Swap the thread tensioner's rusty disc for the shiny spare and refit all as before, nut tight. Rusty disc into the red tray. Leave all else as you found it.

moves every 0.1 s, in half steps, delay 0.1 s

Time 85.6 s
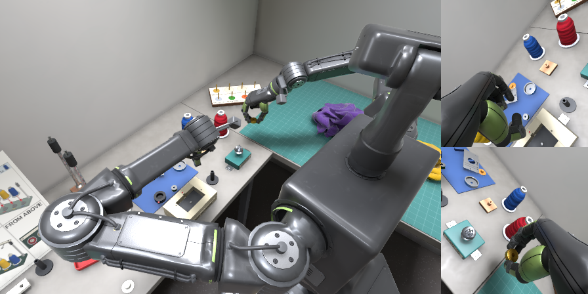C546 R536660434501600500403500526017t516532624i524564625m507564625r490543556l478542551e633599441 L483650379500600500549500413012t517472606i517434607m507457574r490460566l478460559e449602294

R447504428498464501500 L427484432500506500500
R450510432500466500500e431490516 L436486437498506499500
R464518451500476500500e445492510 L451488453
R482524474500486500500 L467492470499502502500
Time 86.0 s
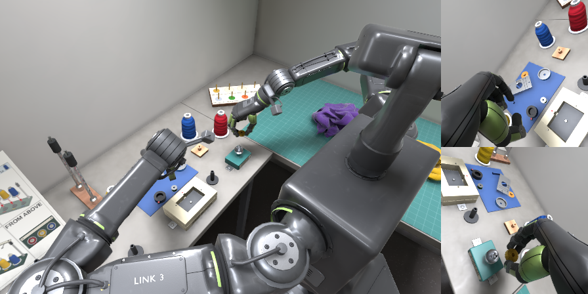C546 R525662420501600500400501502017t516532624i524564625m507564625r490543556l478542551e619597444 L469647366501600500545500411012t517472606i517434607m507457574r490460566l478460559e451604272

R496516491 L486496484
R501502498499498502500
hold
L502498501
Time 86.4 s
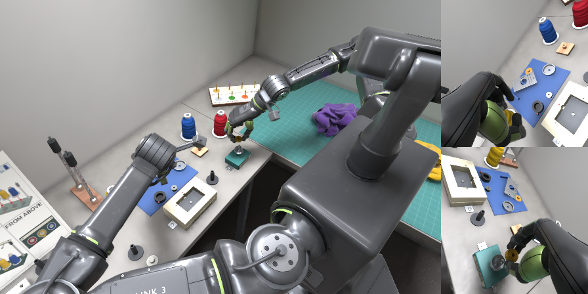C546 R524664419500600500400500499017t516532624i524564625m507564625r490543556l478542551e618598444 L467646364500600500545500411012t517472606i517434607m507457574r490460566l478460559e452604269

hold
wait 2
R504498501
hold
hold
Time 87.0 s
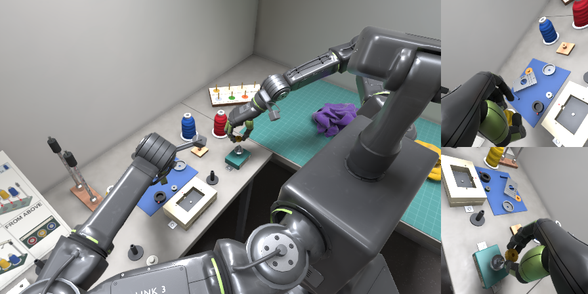C546 R524664419500600500400500499017t516532624i524564625m507564625r490543556l478542551e618598444 L467646364500600500545500411012t517472606i517434607m507457574r490460566l478460559e451604269

hold
R505508497504500501500
R508516494507500504500
R508520494
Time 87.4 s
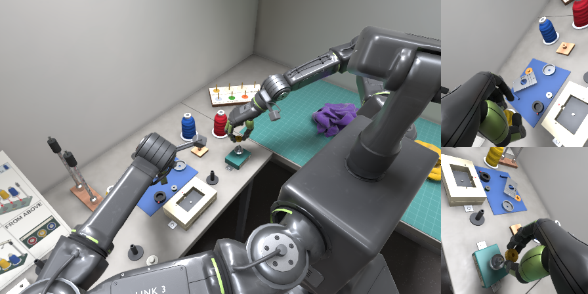C546 R525666419500600501400500499017t516532624i524564625m507564625r490543556l478542551e619599444 L467646364500600500545500411012t517472606i517434607m507457574r490460566l478460559e451604269

R505516497
hold
L502498501
R501498498
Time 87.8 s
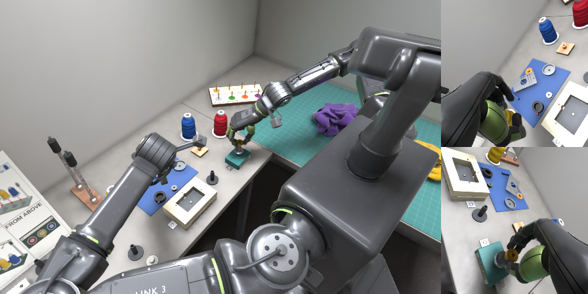C546 R525669419499600503400499499017t516532624i524564625m507564625r490543556l478542551e619601444 L467646364500600500545500411012t517472606i517434607m507457574r490460566l478460559e451604269

hold
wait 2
R502500501
R502504501
R502506499
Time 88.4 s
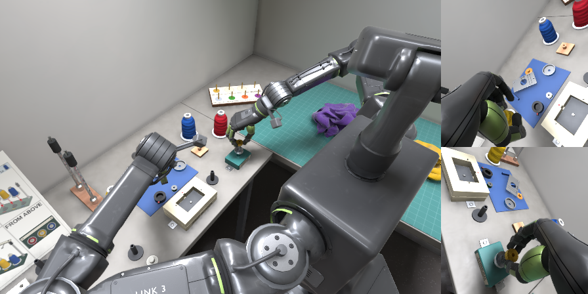C546 R525669419499600503400499499017t516532624i524564625m507564625r490543556l478542551e619601444 L467646365500600500545500411012t517472606i517434607m507457574r490460566l478460559e451604270

R501508498
R501508498
hold
hold
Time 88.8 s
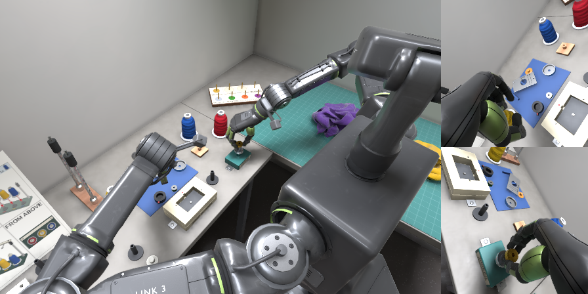C546 R525671419499600503400499499017t516532624i524564625m507564625r490543556l478542551e618602445 L467646365500600500545500411012t517472606i517434607m507457574r490460566l478460559e451604270

hold
R501498498501524498500
R501500498501548498500t501516495
R501500498502574501500e463534506
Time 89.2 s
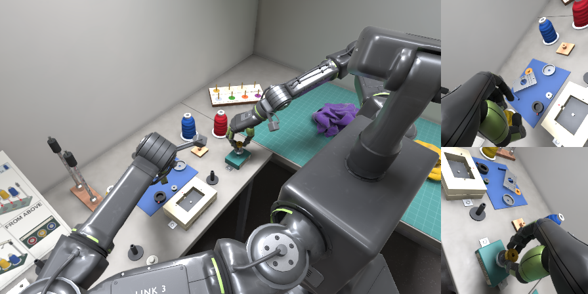C546 R525671419500600503401500516017t515532624i524563625m507564625r490543556l478542551e617603445 L467646365500600500545500411012t517472606i517434607m507457574r490460566l478460559e451604269

R499498498502594501500
R498498499502606501500
R498498499502610501500e381508494
R496498501502612499500
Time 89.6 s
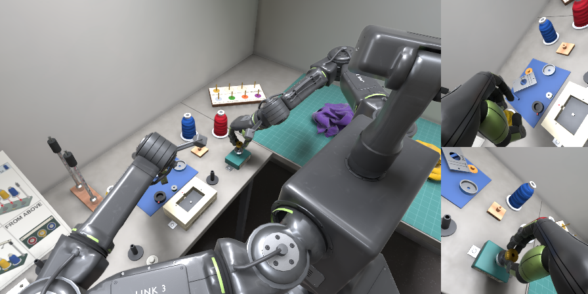C546 R525671418501600502430499571017t515532624i524563625m507564625r490543556l478542551e605609446 L467646365500600500545500411012t517472606i517434607m507457574r490460566l478460559e451604270

R496498501502612499500e376488474 Le500500500
R498498501502612499500e385454466 L502498499
R499498504502612499500e396434457
R499498504501612496500e413428453
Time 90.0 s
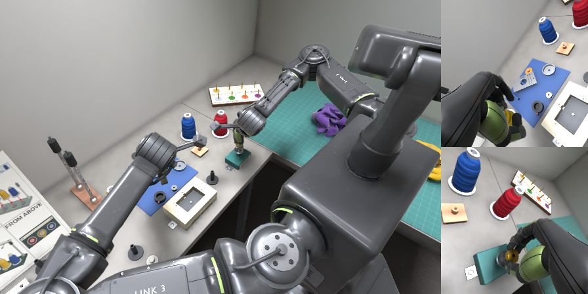C546 R524672418503600500514499599017t513531624i524562625m507564625r490543556l478542551e575602439 L467646364500600500545500411012t517472606i517434607m507457574r490460566l478460559e451604269

R501498504501610498500e430430452
R501498504502592499500t505517494m499493497e452450462
R501496504500568500500
R501494504500538500500
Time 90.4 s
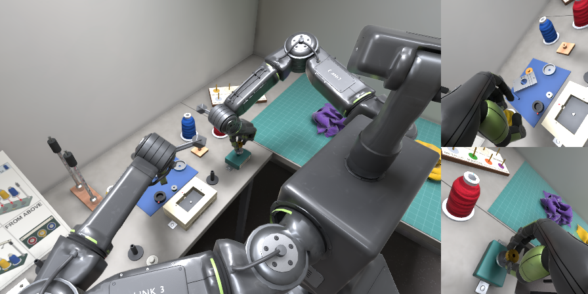C546 R524671418503600499572499569017t514532624i524563625m506564625r490543556l478542551e564593431 L467646364500600500545500411012t517472606i517434607m507457574r490460566l478460559e451604269

R501492504
R501492502
hold
hold
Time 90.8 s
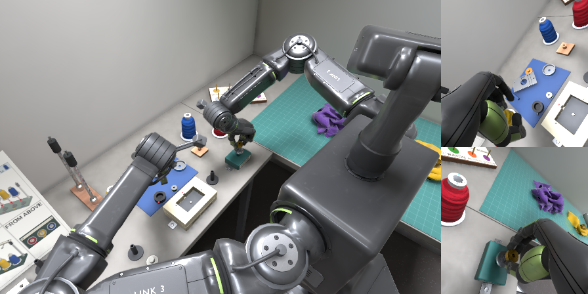C546 R524671418503600499576498565017t515532624i524563625m506564625r490543556l478542551e564593431 L467646364500600500545500411012t517472606i517434607m507457574r490460566l478460559e451604269

R502498501
hold
hold
hold
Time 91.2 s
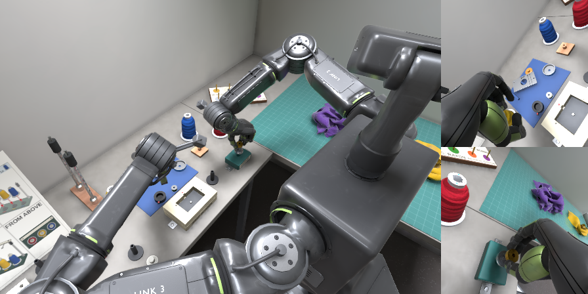C546 R524671418503600499576498565017t515532624i524563625m506564625r490543556l478542551e564593431 L467646364500600500545500411012t517472606i517434607m507457574r490460566l478460559e451604269

R502498501
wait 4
Rt502508498i499496499m500496499
Rt500499500i500499500m500499500
Rt500498500i500502500m500502500
Rt500496500i500504500m500504500
Rt500490500i500510500m500510500r500499502l500499501
Rt500490500i500509500m500510500r500496503l501498505
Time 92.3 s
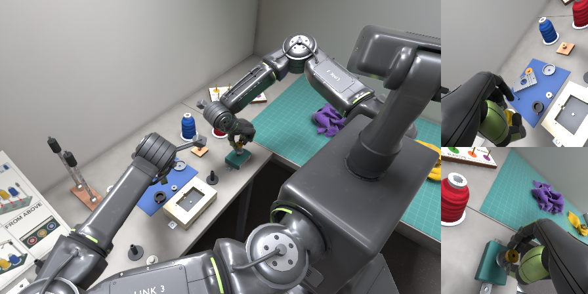C546 R524671418503600499576498565024t515528624i524566625m506567625r490543556l478542551e564593431 L467646364500600500545500411012t517472606i517434607m507457574r490460566l478460559e451604269

Rm501505500r500499505l500499503
Rr500499504l501498505
Rr499501505l501499504
hold
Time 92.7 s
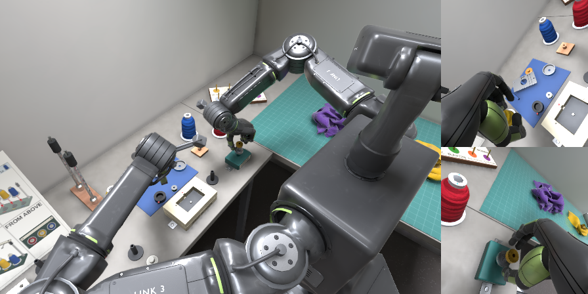C546 R524671418503600499576499565040t515520624i524574625m506574625r490541561l478540556e564593431 L467646364500600500545500411012t517472606i517434607m507457574r490460566l478460559e451604269

R502498499501500502500r500500503l500500502e494478490
R502496499503500505500r500500502e486434469
R511496505503500505500l500500501e491426466
R523500515501502504500r500499501e508458488
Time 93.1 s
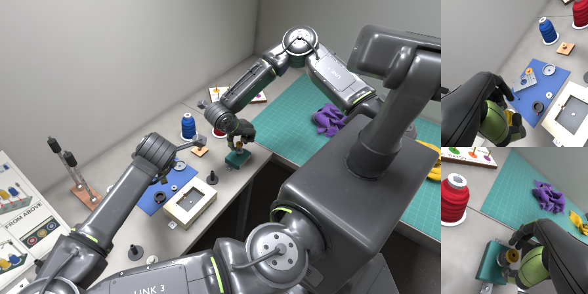C546 R524671418501600500576499565040t515519624i524574625m507574625r490541565l478539559e562587428 L467646365500600500545500411012t517472606i517434607m507457574r490460566l478460559e451604269

R523504521499496502500r500499501e520490510
R513502528500484500500e523512521
R506502531500478500500t501502500e525516523
R507500529500476500500t502506500
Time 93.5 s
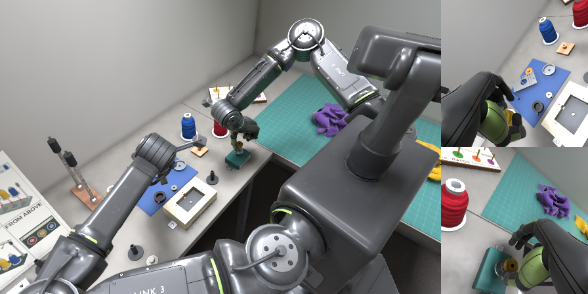C546 R527672422499600500571501570047t514512624i524574625m507574625r490540566l478539559e565582428 L467646364500600500545500411012t517472606i517434607m507457574r490460566l478460559e451604269

R512500524500474500500t501510500
R519500515501474498500t499512500
R523498508501474498500t496512499
R521498498500474500500t494508499
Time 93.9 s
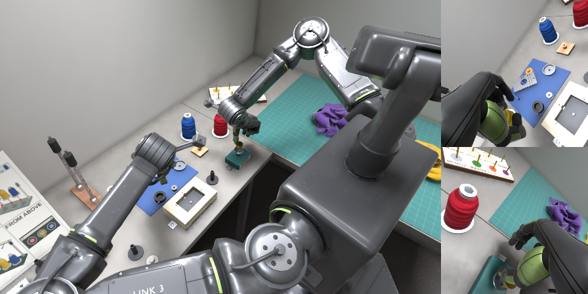C546 R529672427500600500555500583036t521523624i524574625m507574625r490540566l478539559e572582432 L467646365500600500545500411012t517472606i517434607m507457574r490460566l478460559e451604269

R516500488500474500500t492502500e522510517
R507500481500474500500t493498500e515518514
R499500481500474500500t496494501
R489500480500474500500t498491501
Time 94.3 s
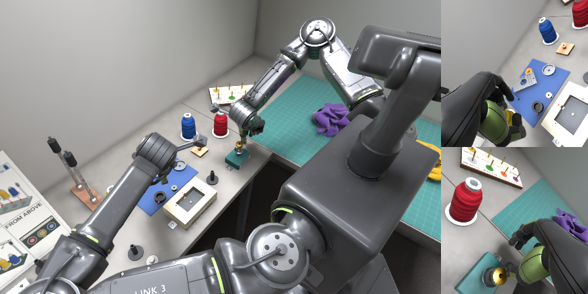C546 R531672425500600500539500592031t511528623i524574625m507574625r490540566l478539559e575583434 L467646365500600500545500411012t517472606i517434607m507457574r490460566l478460559e451604269

R481498485500474500500t501491501
R476498489499474502500t503490501
R472498496499474502500t505492501
R469498506499474502500t508495501e502516507
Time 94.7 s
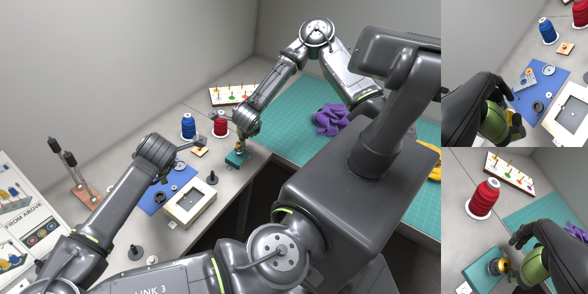C546 R527672422500600499520501598043t508516624i524574625m507574625r490540566l478539559e574583434 L467646364500600500545500411012t517472606i517434607m507457574r490460566l478460559e451604269

R473498515502476501500t510499501e511520513
R482498522502476501500t509504500
R493498525500476500500t506508500
R502498523499476502500t502510499
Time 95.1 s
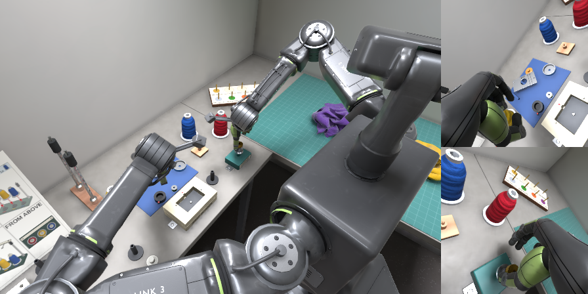C546 R522672426500600499502501600048t520512625i524574625m507574625r490540566l478539559e577585436 L467646364500600500545500411012t517472606i517434607m507457574r490460566l478460559e451604269

R510498517499476502500t498510499
R518498511500474500500t495509499
R520498503500474500500t493506500
R522500494500474500500t491501500
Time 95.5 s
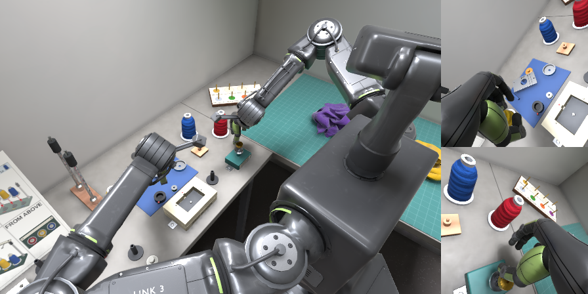C546 R523672428500600499484501599033t523526623i524574625m507574625r490540566l478539559e584585438 L467646365500600500545500411012t517472606i517434607m507457574r490460566l478460559e451604269

R519500484500474500500t490496501e528514512
R510500478500474500500t491491501e523520513
R499502475500474500500t495488502
R488502474500474500500t499487501
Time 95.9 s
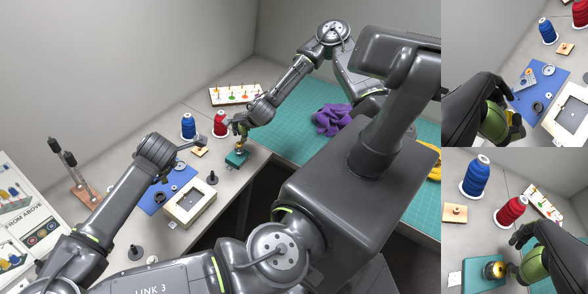C546 R526672425500600500466500594034t509525623i524574625m507574625r490540566l478539559e589587440 L467646365500600500545500411012t517472606i517434607m507457574r490460566l478460559e451604269

R481500478500474500500t503489501
R473498484499474502500t505493501
R471496494499476502500t507498501
R474496503499476502500t507503500
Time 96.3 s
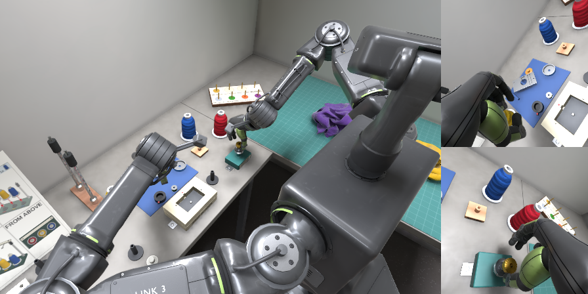C546 R521672422500600499448501586050t511510625i524574625m507574625r490540566l478539559e588587440 L467646364500600500545500411012t517472606i517434607m507457574r490460566l478460559e451604269

R478498511499476502500t507507500
R485498517500476500500t504510500
R495498519502476501500t501513499e530514510
R502498521501474502500t497513499e544522514
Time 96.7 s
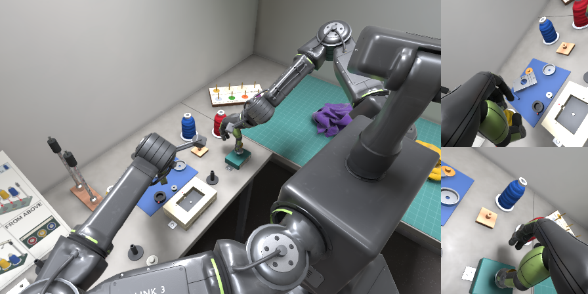C546 R517672423500600500434501575045t522515625i524574625m507574625r490540566l478539559e592589441 L467646364500600500545500411012t517472606i517434607m507457574r490460566l478460559e451604269

R512500518499474502500t494510499
R521500514500476500500
R525500501500474500500t489500500
R524502488500474500500t491495501e540518507
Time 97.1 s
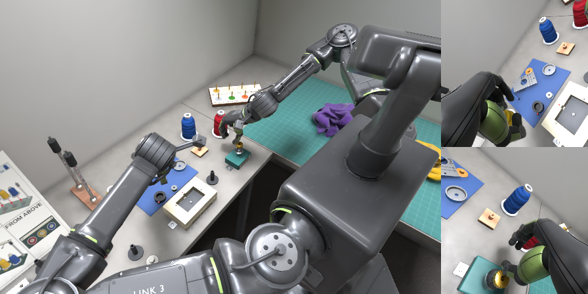C546 R519672426500600500421500561029t517530623i524574625m507574625r490540566l478539559e601590443 L467646365500600500545500411012t517472606i517434607m507457574r490460566l478460559e451604269

R518502478500474500500t493491501e531522507
R512502472498474499500t498488502e520514503
R502500469498474499500t502487502
R494500469500474500500t506490502
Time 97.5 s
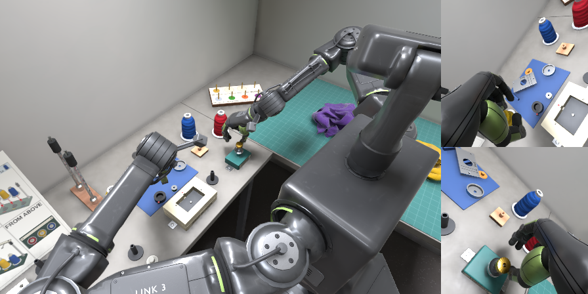C546 R521672422500600500411500545040t506520624i524574625m507574625r490540566l478539559e605593444 L467646365500600500545500411012t517472606i517434607m507457574r490460566l478460559e451604269

R484498475500476500500t509495501
R478500482500476500500t510500500
R475498491500476500500t509505500
R477498500499474502500t506510500
